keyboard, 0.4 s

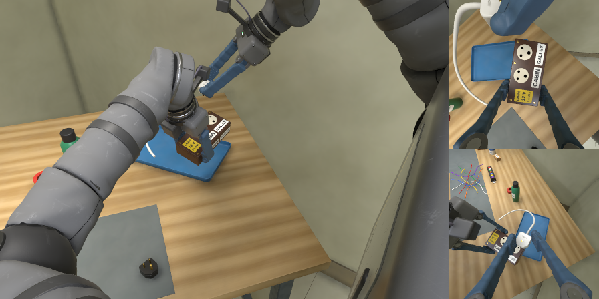R -37 356 678, -66 74 11, -5 -18 98, 35. L -70 469 590, 8 90 42, 81 19 -56, 64. Camera 624, 0 63 78, 100 0 0

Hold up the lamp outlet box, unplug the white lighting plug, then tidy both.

R> a25 f37 w34 k8 e14 x9 L> a8 f27 s34 k3 e16 j2 x10
